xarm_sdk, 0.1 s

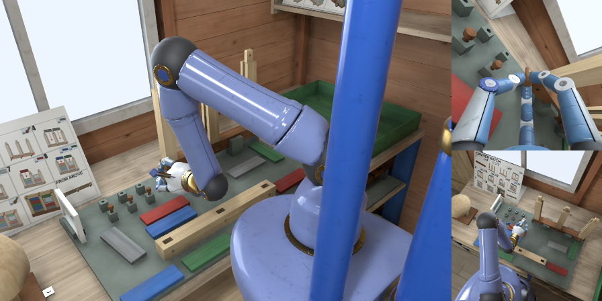R 563 92 884, 94 4 -34, 19 -89 40, 9, tips 0 -11 146, 11 6 146, -11 7 146. Base. Camera -272 500 1519, 67 -52 -53, -63 -78 -3
arm.set_servo_cartesian([562.7, 91.9, 883.8, 130.3, -57.9, 56.9])
arm.set_gripper_position(54)
arm.move_thumb(0.0, -11.1, 145.9)
arm.move_index(11.4, 6.4, 146.0)
arm.move_middle(-11.5, 6.5, 146.1)
base.move(0.0, 0.0, 0.0)

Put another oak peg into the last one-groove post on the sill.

arm.set_servo_cartesian([560.4, 49.3, 862.3, 113.5, -59.3, 70.7])
arm.set_gripper_position(0)
arm.move_thumb(0.0, 1.0, 139.9)
arm.move_index(-3.5, -1.7, 137.1)
arm.move_middle(4.8, -2.9, 136.0)
base.move(0.1, 0.0, 0.0)
